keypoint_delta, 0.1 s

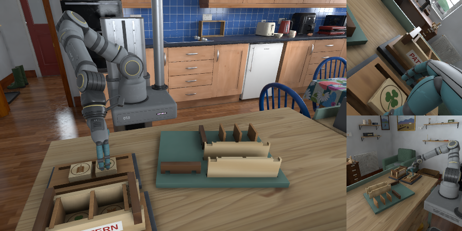R -194 371 477, -2 100 -1, 30 0 -96, 63, tips 12 1 105, 18 77 106, 3 77 106. Base. Camera 444, 0 45 89, 100 0 0

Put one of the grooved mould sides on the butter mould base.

R536474506506499481493499518t500511500i500489500m500488500 B500500500
